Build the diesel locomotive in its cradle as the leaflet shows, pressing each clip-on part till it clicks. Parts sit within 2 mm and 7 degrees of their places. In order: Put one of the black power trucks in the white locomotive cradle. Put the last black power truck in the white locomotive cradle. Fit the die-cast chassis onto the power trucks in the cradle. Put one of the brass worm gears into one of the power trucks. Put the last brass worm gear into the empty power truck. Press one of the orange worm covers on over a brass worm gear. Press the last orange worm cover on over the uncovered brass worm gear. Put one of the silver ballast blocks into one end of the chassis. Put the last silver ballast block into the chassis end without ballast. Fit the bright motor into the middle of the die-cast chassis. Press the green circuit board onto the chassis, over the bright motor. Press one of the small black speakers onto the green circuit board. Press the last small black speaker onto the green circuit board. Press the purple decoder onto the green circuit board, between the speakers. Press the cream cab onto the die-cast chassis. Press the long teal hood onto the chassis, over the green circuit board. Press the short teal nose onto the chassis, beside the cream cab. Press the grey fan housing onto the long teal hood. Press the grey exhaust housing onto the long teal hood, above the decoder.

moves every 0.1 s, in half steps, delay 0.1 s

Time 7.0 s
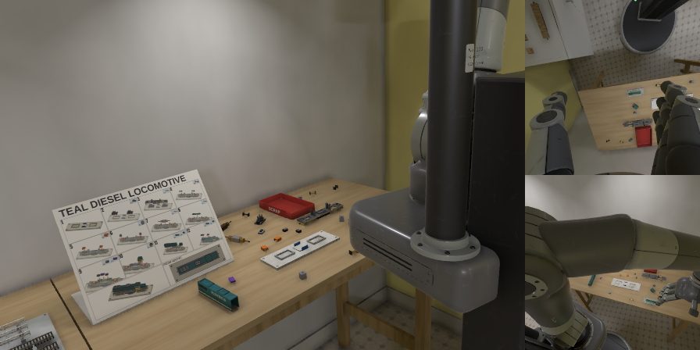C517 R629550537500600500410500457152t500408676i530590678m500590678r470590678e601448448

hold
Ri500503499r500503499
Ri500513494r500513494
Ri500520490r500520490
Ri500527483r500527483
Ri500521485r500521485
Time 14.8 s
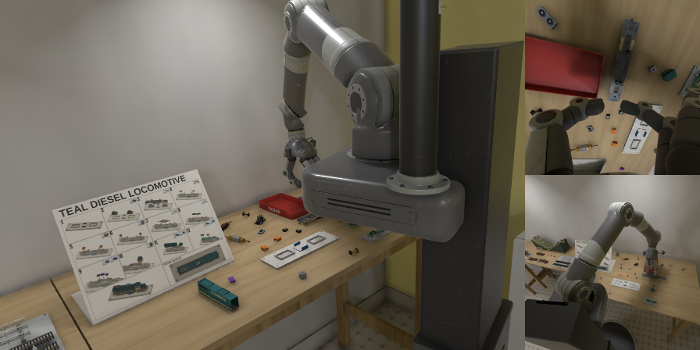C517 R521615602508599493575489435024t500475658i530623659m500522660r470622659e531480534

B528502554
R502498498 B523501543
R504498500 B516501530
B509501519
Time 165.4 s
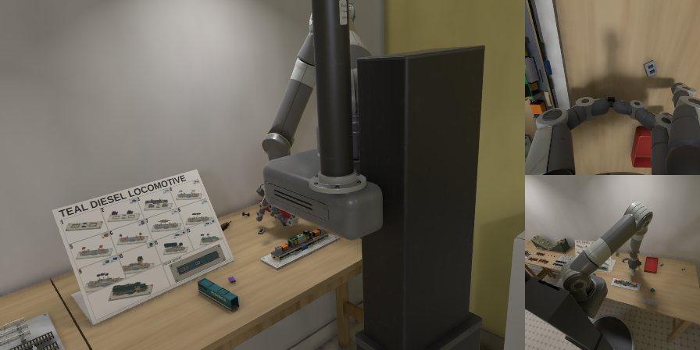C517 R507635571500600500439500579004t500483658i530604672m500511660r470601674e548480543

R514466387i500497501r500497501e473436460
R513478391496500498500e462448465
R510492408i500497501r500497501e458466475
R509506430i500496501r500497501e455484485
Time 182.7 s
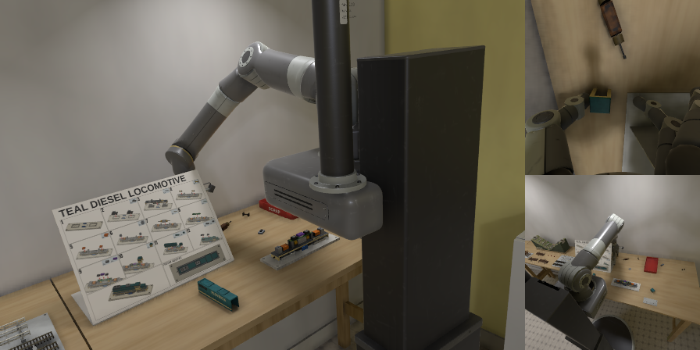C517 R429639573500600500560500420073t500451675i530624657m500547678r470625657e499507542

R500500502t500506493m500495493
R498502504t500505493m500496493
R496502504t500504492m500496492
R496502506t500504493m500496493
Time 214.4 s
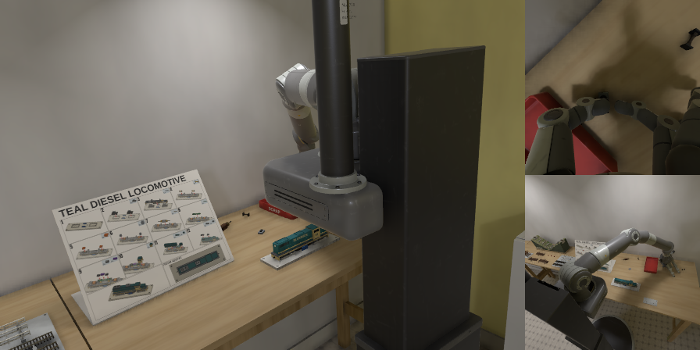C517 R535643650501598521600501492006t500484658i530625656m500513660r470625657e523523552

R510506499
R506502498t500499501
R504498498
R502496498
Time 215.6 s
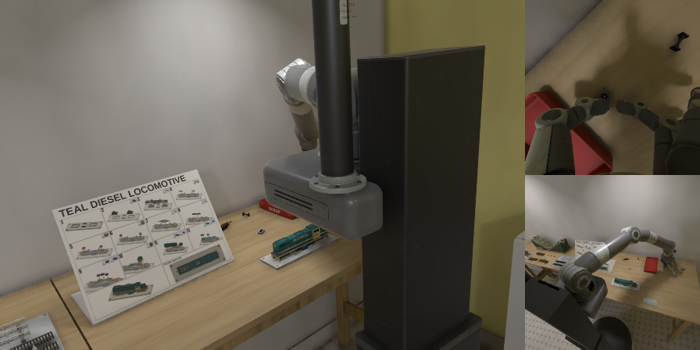C517 R537639649501598521600500493014t500480658i530625656m500518660r470625657e523519552

R482512503496492500500
R492526501498496500500
R500520500
hold
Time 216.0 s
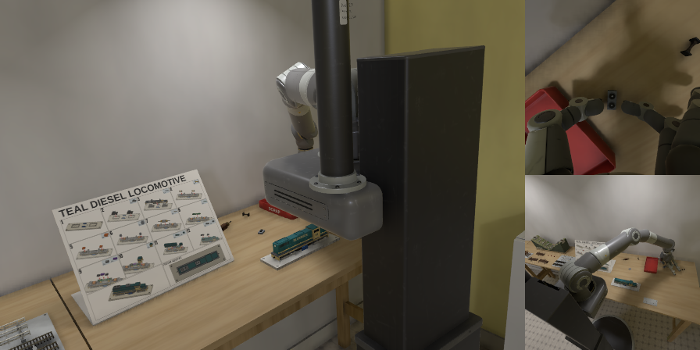C517 R534640650501598518600500499027t500474657i530625656m500524660r470625657e524523552

hold
hold
R500510500t500505500m500496500
R500518500t500506500
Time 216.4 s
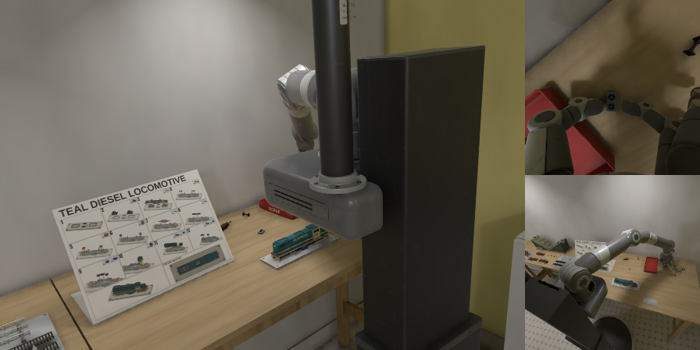C517 R534641650500598518600500499027t500474658i530625656m500524660r470625657e524524552

R502518498m500496500
R500512500500498500500t500504500m500496500
Rm500496500
Rt500502500m500496500
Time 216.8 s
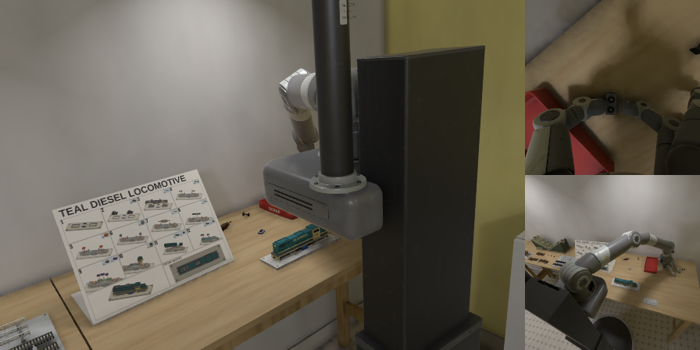C517 R534644650500598517600500500017t500480658i530625656m500520660r470625657e525527552

Rt500503500m500496500
Rt500503500m500496500
Rt500504500m500496500
Rt500501499i500498502m500497499r500499501
Rt500501498i500494505m500496497r500494505
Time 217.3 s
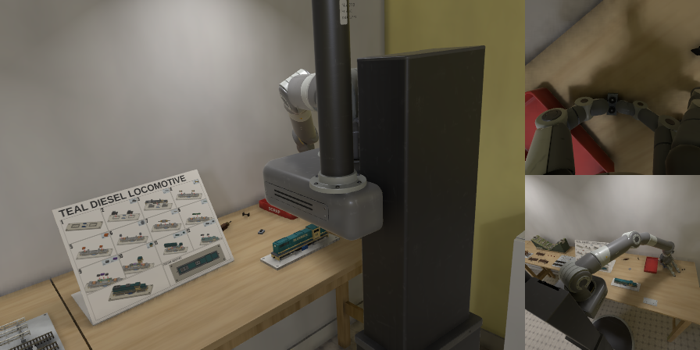C517 R534644650500598518600500500010t500482658i530625656m500515660r470625657e525527552

Ri500493506r500493506
Rt500503498i500494505m500494497r500492506
Rt500504498i500492506m500494498r500492506
R498500500500500502500t500505498i500492506r500492506
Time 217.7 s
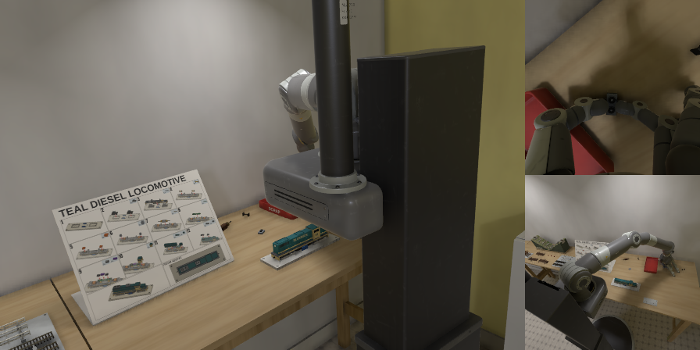C517 R534644650501598517600499500010t500481658i530619662m500515659r470621660e525527552

R496488498i500492505m500493497r500492506
R497472492500496502500t500506497i500493505m500492496
R494458474500482502500i500493505m500491495r500492505
R489454451500468500500t500507497i500492505m500490495r500492505
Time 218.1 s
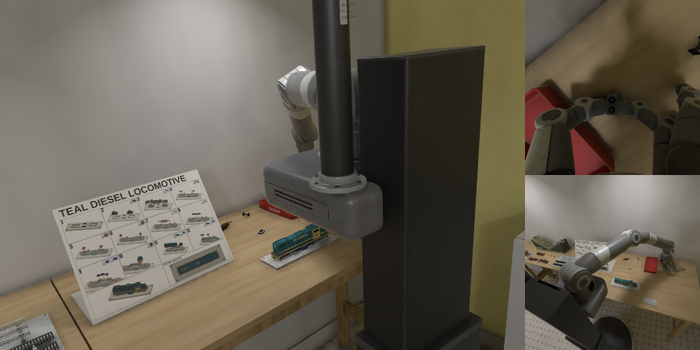C517 R533641649500598517600500501010t500482658i530609669m500515660r470614665e524523552

R483456429500458500500i500495503r500492505
R478462414500452500500r500492505
R475466400498446500500i500498501r500492505
R470470388498440500500i500497501r500491504
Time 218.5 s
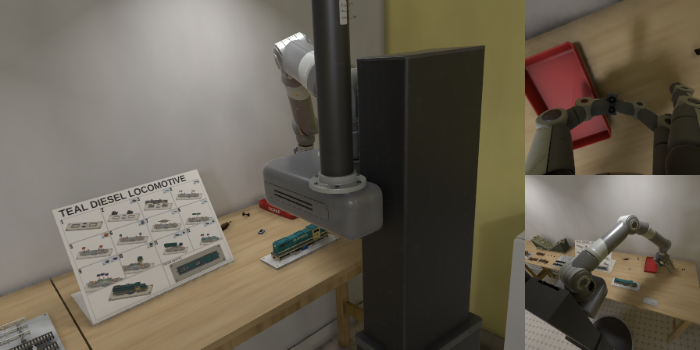C517 R530632634495598518595499531009t500482658i530603673m500515660r470605671e523499549

R470474384498438500500
R468478382496440500500i500497501r500495502
R470482380496440500500i500496502
R470484380496440500500
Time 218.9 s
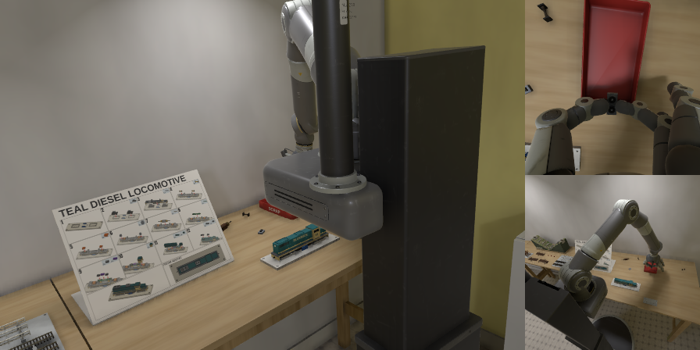C517 R523626609488598514571499570009t500482658i530599674m500515660r470596675e529478541

R470486380496440502500
R470488382498440502500i500498501
R470490382498440500500
R468492380496440500500
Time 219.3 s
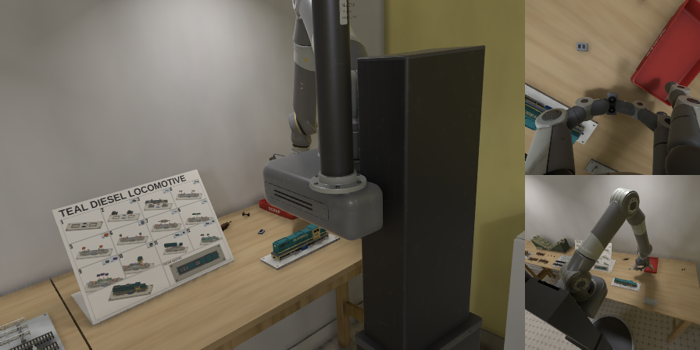C517 R516623582483598507532498595009t500482658i530596676m500515660r470594676e537466535

R468494380496440500500
R468496382498438500500
R468500384498438500500
R468504386498438500500
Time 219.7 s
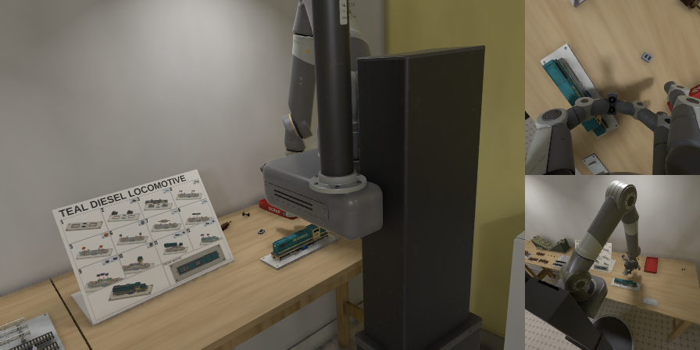C517 R509621555483599499485499599009t500482658i530595676m500515660r470594676e539460529

R473512400498444500500
R477518420498452500500
R486524447498466500500
R494528474498482500500
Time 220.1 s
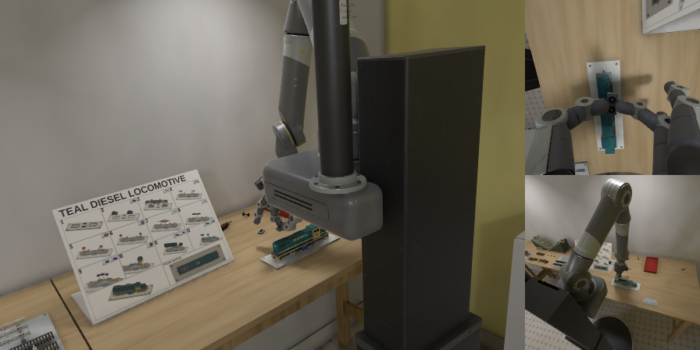C517 R503623533485599492445499583009t500482658i530595676m500515660r470594676e533459528

R499522490
hold
R498500500500500500500
R498500500
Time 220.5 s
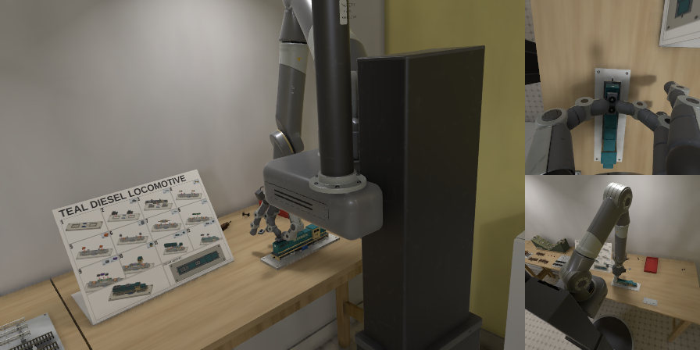C517 R502628529486598490438500579009t500482658i530595676m500515660r470594676e530463531

hold
R500504500
R502508500
R502510500
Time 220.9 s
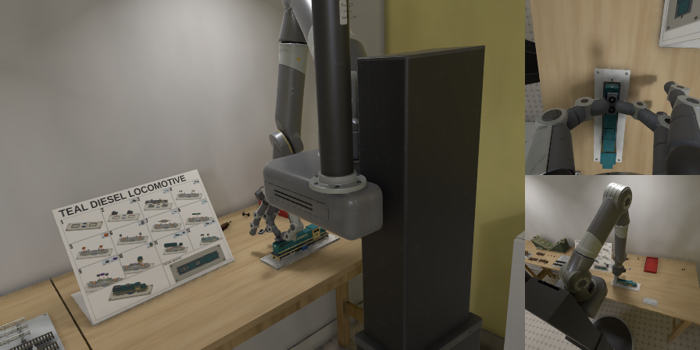C517 R502628529486598490438500579009t500482658i530595676m500515660r470594676e530463531

R500512500
R500512500
R500516500
R500516500
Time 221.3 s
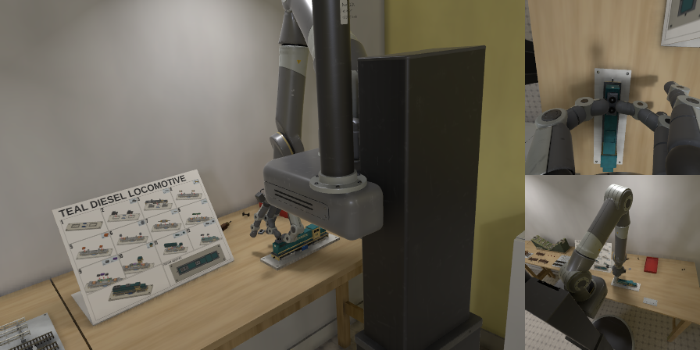C517 R502630529486598490438499579010t500482658i530595676m500515660r470594676e530465533

R500514502
R500510502
R500504502
R500502502
hold
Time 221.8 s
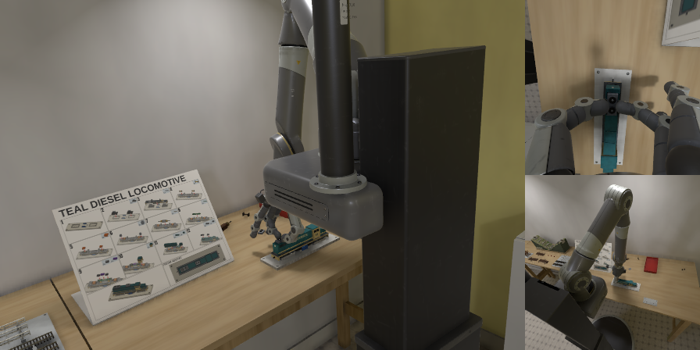C517 R502630529486598490438500579010t500482657i530595676m500515659r470594676e530465533

hold
R500502500t500504498m500493497
R500500500t500501499m500498499
R500498500t500499500m500501500
Rt500497500m500502500
R500496500t500496500m500504500
R500492500t500492500i500512493m500508500r500513494
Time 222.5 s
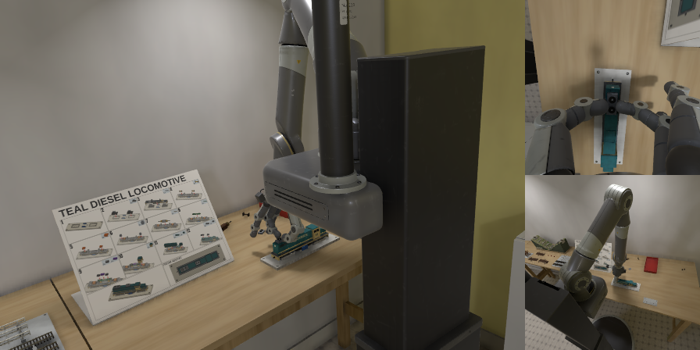C517 R502630529486598490438500579012t500481658i530595676m500516660r470594676e530464532

R498482502t500494500i500517491r500520489
R498474504500498500500i500520488r500520488
R493476522502492500500i500516489r500516489
R485484541504486498500r500511491
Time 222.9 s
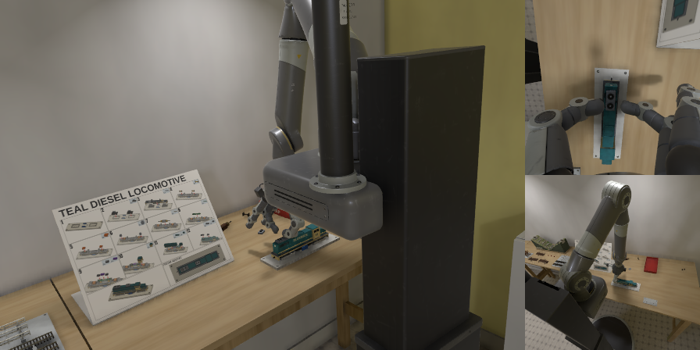C517 R502625530486599490437499578025t500475657i530614666m500523660r470615665e531461530

R475494568508480497500i500508493r500507494
R470504590510474497500r500503497
R465514604512470497500r500505496
R462522610512470499500i500504496
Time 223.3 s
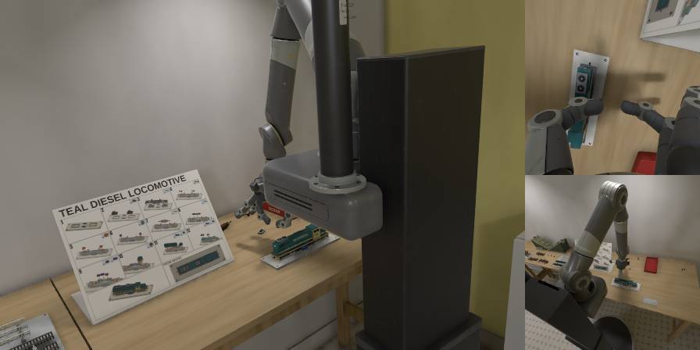C517 R496625547489599494425496566026t500474658i530621660m500524660r470621661e526461529

R462530610512470499500
R465536604514470499500i500505496
R472542586512474501500i500503497
R477544567510480501500i500503497
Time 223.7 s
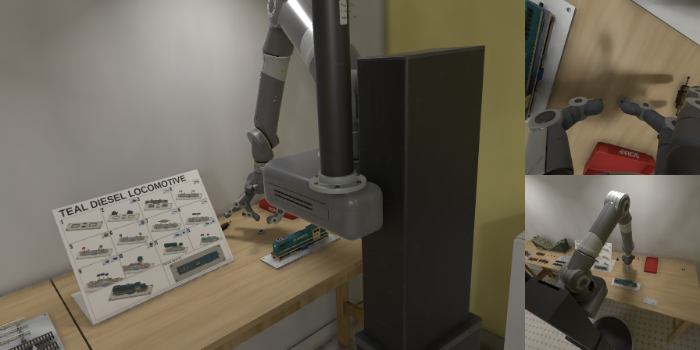C517 R488632570491600500411492546026t500474658i530623658m500524660r470625657e521472536

R487542541508488501500i500501499
R495534518506494500500
R498518504
hold
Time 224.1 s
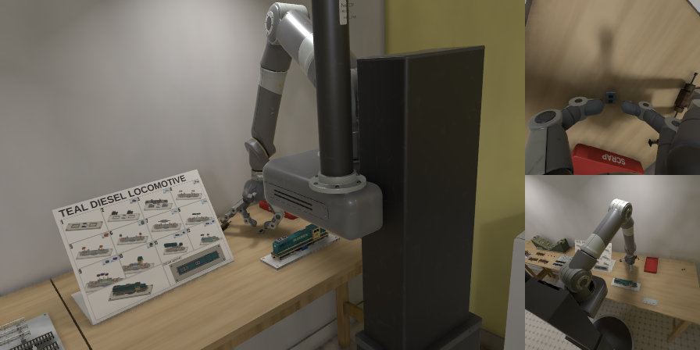C517 R485640578491600503408490538026t500474658i530625657m500524660r470625657e519482541

hold
hold
R500512500t500504500m500496500
R500522500t500505500m500495500
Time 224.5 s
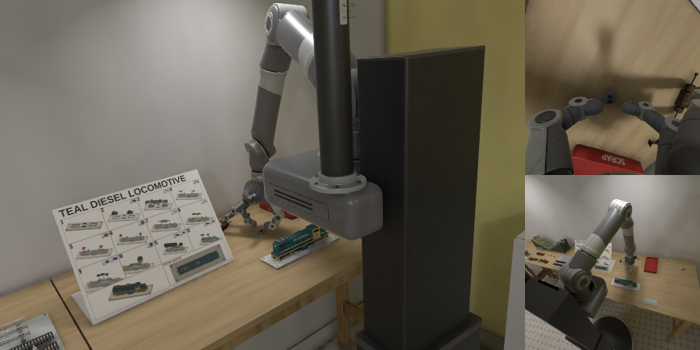C517 R485640578490599504408490538026t500474658i530625657m500524660r470625657e518482541

R500522500
R500514500t500504500m500495500
Rm500495500
Rt500503500m500495500
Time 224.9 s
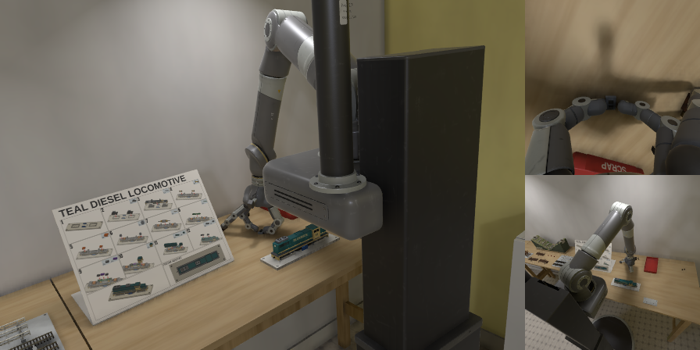C517 R485644578491599504408490538015t500479658i530625657m500518660r470625657e517486542

Rt500504500m500495500
Rt500504500m500495500
Rt500500499m500499499
Rt500502498i500496503m500495497r500497502
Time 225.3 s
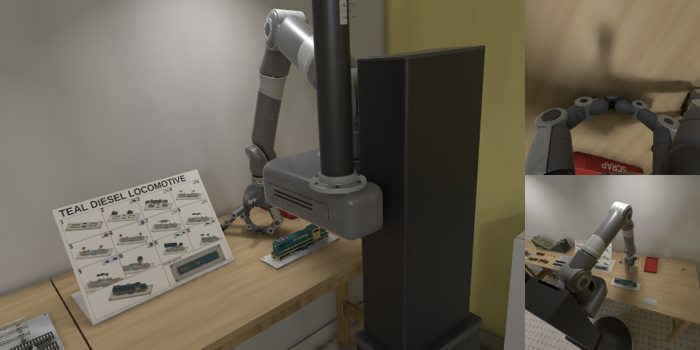C517 R485644578490599504408490538010t500481659i530625657m500514661r470625657e517486542

Ri500493506r500495504
Rt500503498i500493506m500494497r500493506
Rt500504498i500492506m500493497r500492506
Ri500492506m500492496r500492506
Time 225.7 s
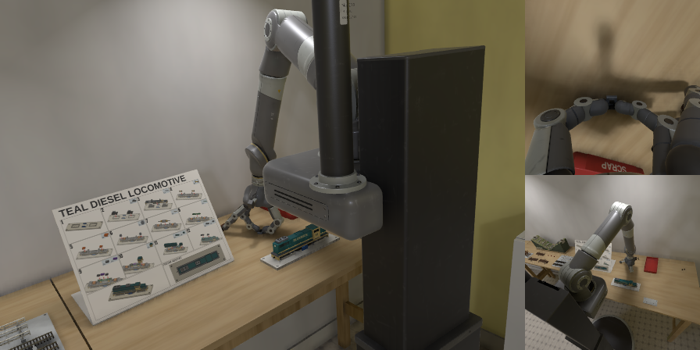C517 R485644578491599504408490538010t500481658i530618662m500514660r470619662e517486542

R500498500t500505498i500492506r500492506
R502488498i500492505m500491495r500492505
R504472494500502502500t500506497i500492505m500490495r500492505
R515456481500508502500i500493504r500492505
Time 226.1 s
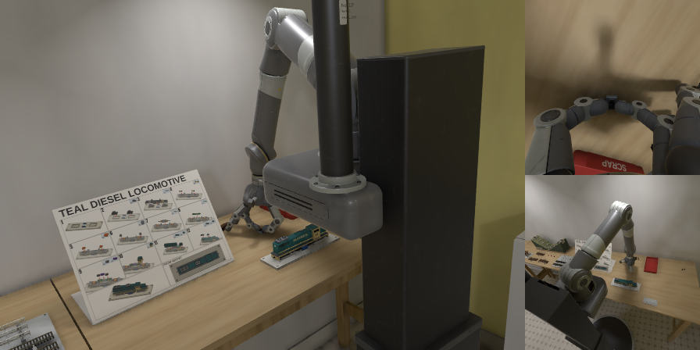C517 R486642578490599504408490538010t500481658i530608670m500514660r470608669e517485542

R529448464500514500500i500492504r500492505
R544446443500522498500r500492504
R557450428498528498500i500494503
R566458418498530500500i500495502r500496502
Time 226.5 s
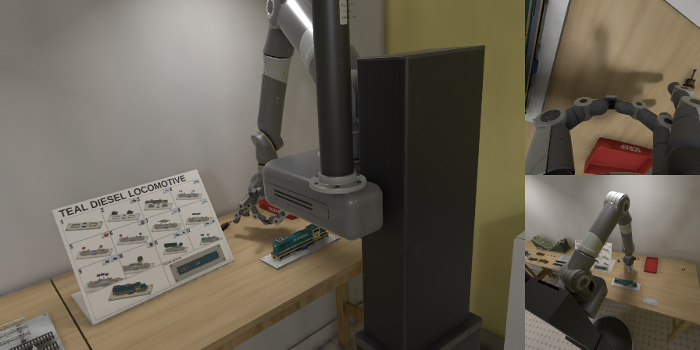C517 R493631568491599506414489550009t500481658i530599674m500514660r470599675e520472536

R570468413498532500500i500496502r500497501
R568478414498532500500
R562486420498528500500
R553498435498524498500
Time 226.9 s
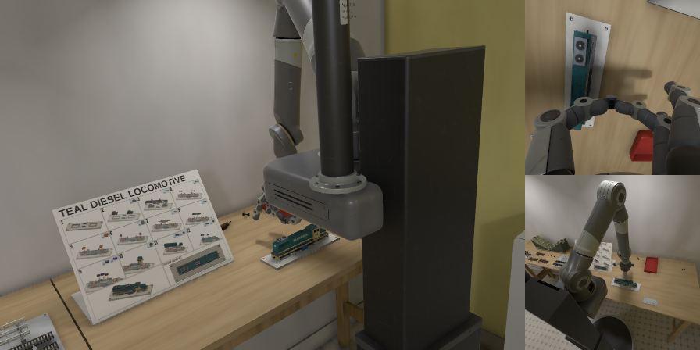C517 R508625550492599507429489569009t500481658i530595676m500514660r470595676e525460528

R539508451498520498500
R522516469498512500500
R511522487498506498500
R504516496
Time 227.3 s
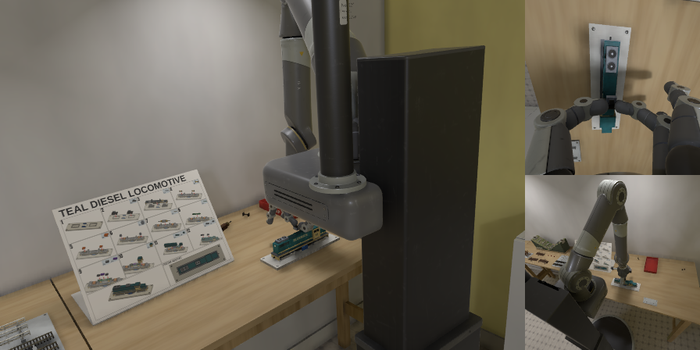C517 R516627540493599507438490578009t500481658i530595676m500514660r470595676e527459527

hold
hold
hold
R500504500
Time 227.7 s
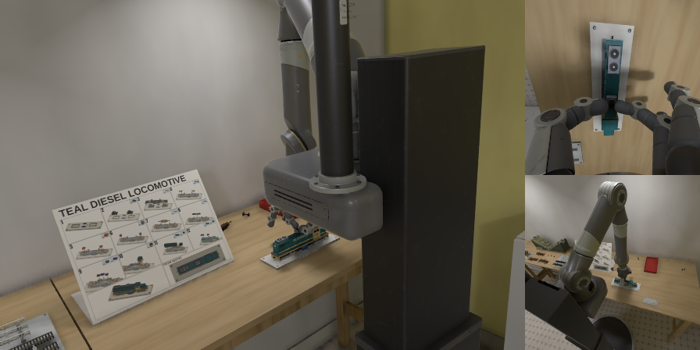C517 R516628540494600507438491578009t500481658i530595676m500514660r470595676e525461528

R498510502
R498512500
R500512498
R500514498
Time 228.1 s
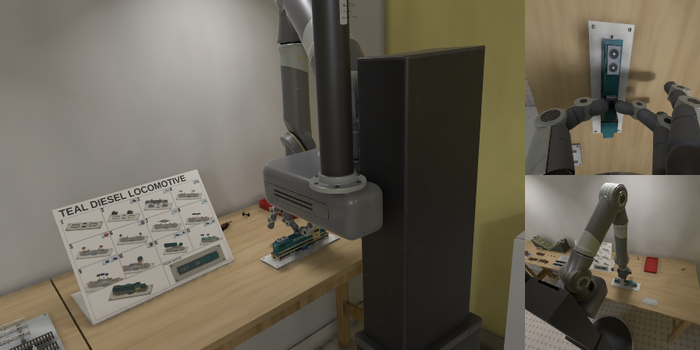C517 R516629540494600507438491578010t500481658i530595676m500514660r470595676e525462530

R500516500
R498516500
hold
R498508500
R498502500
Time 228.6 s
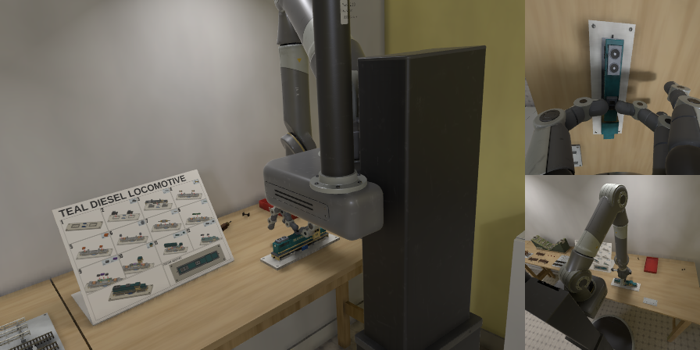C517 R516630540494600507438491578010t500481656i530595676m500515659r470595676e524463530

hold
hold
R500502500t500505498m500492496
R500500500t500502499m500497499
R498498500t500499500m500501500
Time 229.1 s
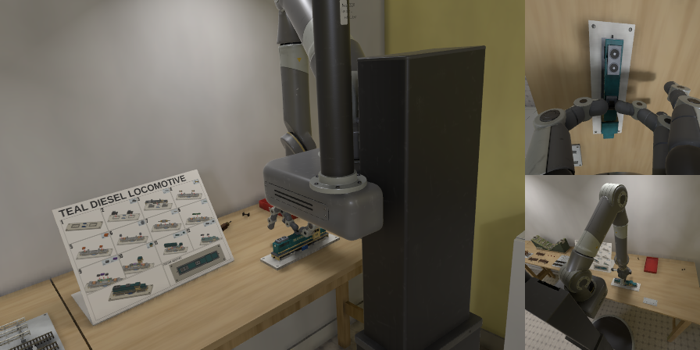C517 R516630540494600507438491578010t500481657i530595676m500514660r470595676e524462530

Rt500498500m500502500
R500496500t500496500m500504500
R502490500t500494500i500505497m500508500r500505497
R502474498t500492500i500516491m500511500r500517491
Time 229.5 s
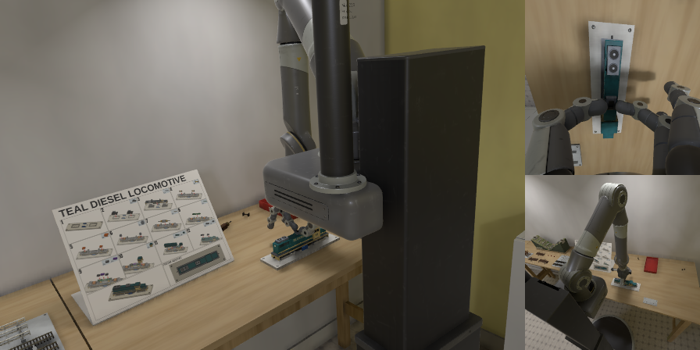C517 R516629540494600507438491578013t500479657i530595676m500516660r470595676e525462529

R500456498i500517491r500520488
R500442500i500516490r500516490
R500434500t500498501i500514490r500512491
R500430500i500511491r500509494
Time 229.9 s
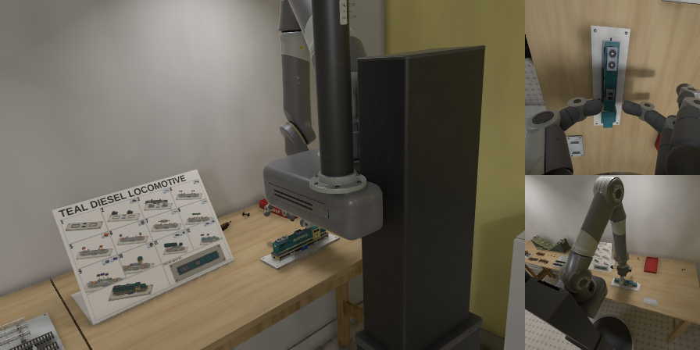C517 R516620540494600507438490578031t500472657i530612667m500526660r470614665e527454522

R500432500i500508494r500507495
R500446500r500504497
R500464502i500502498
R500484502r500501499
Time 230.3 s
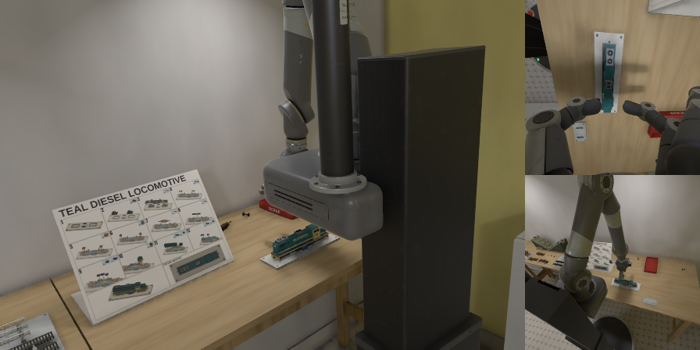C517 R516606540494600508438490578032t500471658i530624658m500527660r470624658e532443509

hold
R500500500
hold
hold
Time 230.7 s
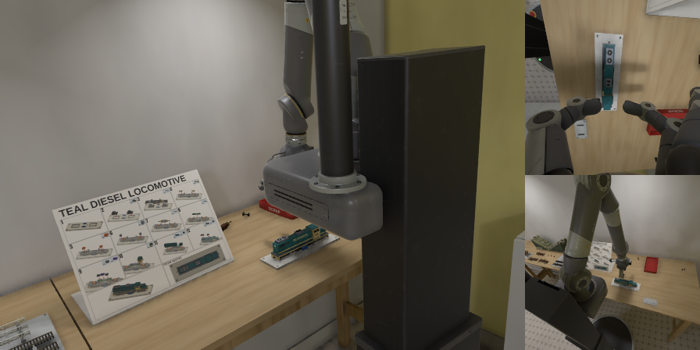C517 R516604540494600507438491578032t500471658i530624657m500527660r470623658e532441507

hold
hold
hold
hold
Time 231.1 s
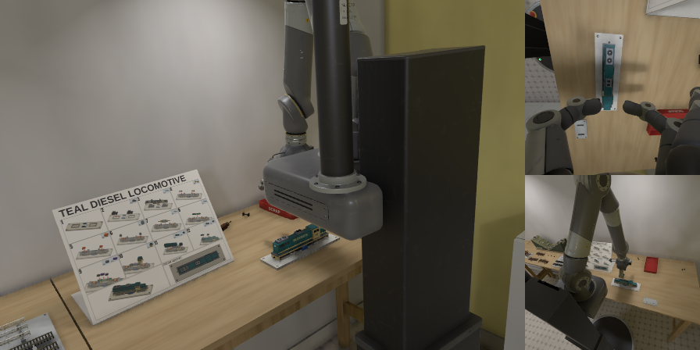C517 R516604540494600507438491578032t500471658i530624657m500527660r470623658e532441507

hold
hold
hold
hold
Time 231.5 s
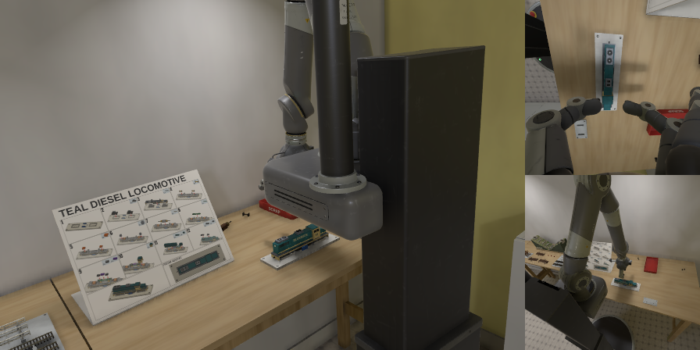C517 R516604540494600507438491578032t500471658i530624657m500527660r470623658e532441507

done
